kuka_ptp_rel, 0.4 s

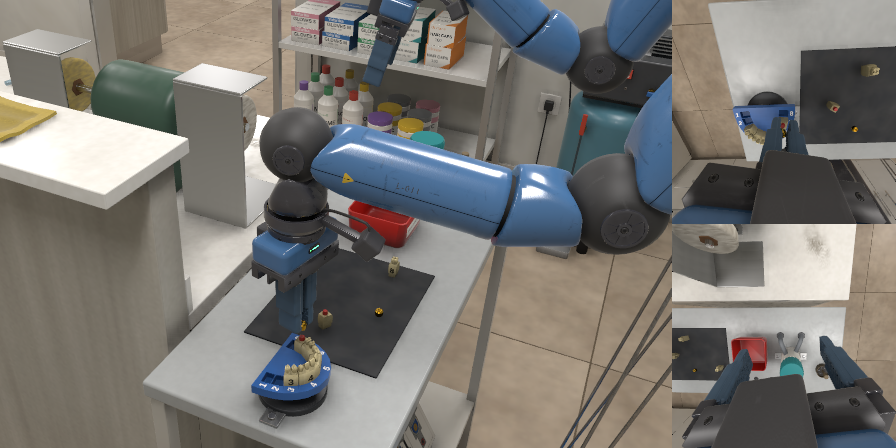R joints 1 18 109 0 -113 -1, 558 -223 232, 25 0 -97, 0 -100 0, 94. L joints 4 20 82 0 -101 -27, 553 250 89, 0 0 -100, -39 -92 0, 10. Torso joints 833. Base. Camera 364 870 632, 19 -82 -54, -97 -25 4

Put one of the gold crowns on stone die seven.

L: PTP_REL {A1 0.10, A2 -0.05, A3 -1.60, A4 -0.01, A5 1.65, A6 -0.10}
L: GRIP(7.5)
